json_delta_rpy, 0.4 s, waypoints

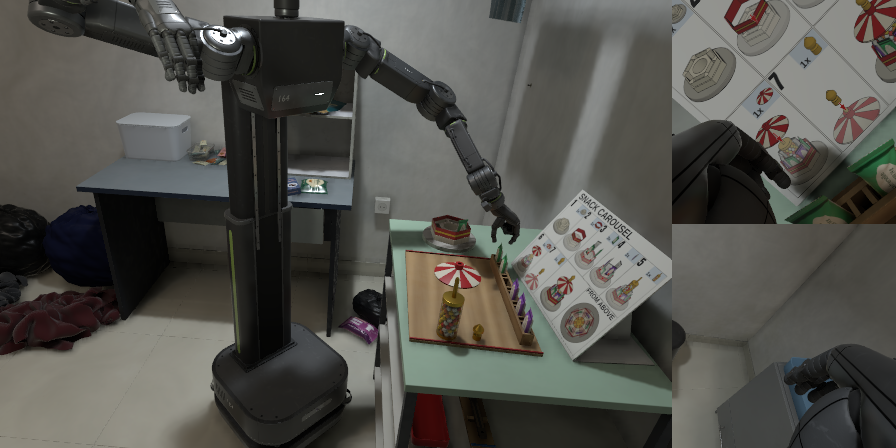R 370 -431 600, 0 0 -100, 100 0 0, 81, tips 13 -10 103, 18 89 104, 3 90 105, -11 90 102, -24 88 86. L 551 427 106, -1 -1 -100, -75 -66 2, 21, tips 13 -16 104, 12 -62 106, 5 -37 62, -8 -34 56, -18 -33 50. Base. Camera 1046 -730 720, -65 61 -45, 67 74 5

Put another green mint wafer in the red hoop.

{"right": {"position": {"x": -0.1, "y": -0.1, "z": 0.0}}, "left": {"position": {"x": 0.3, "y": -1.0, "z": -28.3}, "rotation": {"roll": 0.4, "pitch": 0.8, "yaw": 0.5}, "grip": 0.14, "thumb": {"thumb_x": 0.0, "thumb_y": -5.7, "thumb_z": 0.0}, "index": {"index_x": 0.1, "index_y": 9.3, "index_z": 0.0}, "middle": {"middle_x": 0.0, "middle_y": 0.0, "middle_z": -0.5}, "ring": {"ring_x": 0.0, "ring_y": 0.0, "ring_z": -0.5}, "little": {"little_x": 0.2, "little_y": 0.0, "little_z": -0.5}}, "base": {"forward": 0.1, "left": -0.1, "turn_left": 0.0}}
